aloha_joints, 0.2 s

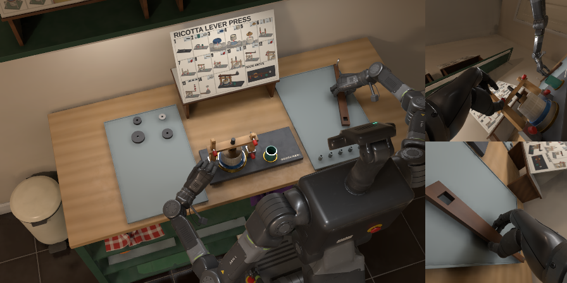R joints 62 46 -80 44 126 -50 -99, 574 -399 30, 24 -9 -97, 36 93 0, 27, tips 15 25 124, 24 67 125, 7 67 125, -10 40 61, -21 40 55. L joints -18 35 14 97 144 -68 -122, 360 280 167, 67 -65 -36, 2 50 -87, 16, tips 15 -25 124, 15 -69 126, 7 -44 74, -10 -40 66, -22 -39 59. Torso joints 368. Base. Camera -404 583 1708, 48 -19 -86, -35 -94 1
[-0.312, 0.609, 0.253, 1.685, 2.514, -1.179, -2.122, 0.16, 0.015, -0.025, 0.124, 0.015, -0.069, 0.126, 0.007, -0.044, 0.074, -0.010, -0.040, 0.066, -0.022, -0.039, 0.059, 1.074, 0.809, -1.394, 0.760, 2.196, -0.879, -1.732, 0.28, 0.015, 0.025, 0.124, 0.024, 0.067, 0.125, 0.007, 0.067, 0.125, -0.010, 0.040, 0.061, -0.021, 0.040, 0.055, 0.368, 0.000, 0.000, 0.000]

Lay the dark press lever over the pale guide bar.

[-0.312, 0.609, 0.253, 1.685, 2.514, -1.179, -2.123, 0.16, 0.015, -0.025, 0.124, 0.015, -0.069, 0.125, 0.006, -0.043, 0.074, -0.010, -0.041, 0.065, -0.021, -0.039, 0.059, 1.136, 0.879, -1.446, 0.931, 2.137, -0.824, -1.560, 0.13, 0.019, 0.057, 0.113, 0.021, 0.051, 0.121, 0.006, 0.052, 0.119, -0.010, 0.041, 0.058, -0.021, 0.040, 0.053, 0.368, 0.000, 0.000, 0.000]
